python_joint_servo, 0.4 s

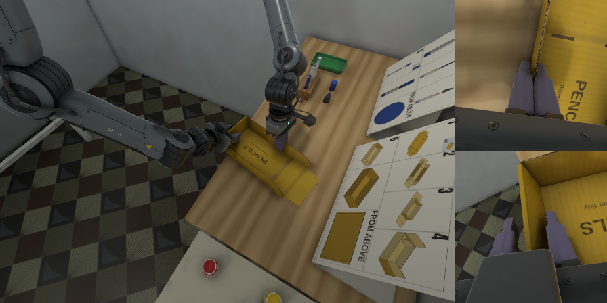R joints -2 22 -36 70 -44 -1 -6, 287 -41 827, 12 79 -60, 97 -23 -10, 36. L joints 32 5 -70 53 -32 -45 -98, 457 -10 828, 22 -9 -97, -23 -97 4, 5. Torso joints 659. Base. Camera 530 -448 1445, -30 45 -84, 86 50 -4
right.servo_j([-0.042, 0.388, -0.622, 1.223, -0.764, -0.011, -0.098])
right.gripper.move(0.036)
left.servo_j([0.564, 0.092, -1.226, 0.932, -0.553, -0.788, -1.706])
left.gripper.move(0.005)
torso.move(0.659)
base.move(0.000, 0.000, 0.000)

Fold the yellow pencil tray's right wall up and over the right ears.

right.servo_j([-0.085, 0.400, -0.635, 1.331, -0.668, -0.114, -0.141])
left.servo_j([0.565, 0.090, -1.225, 0.929, -0.556, -0.789, -1.706])
left.gripper.move(0.000)
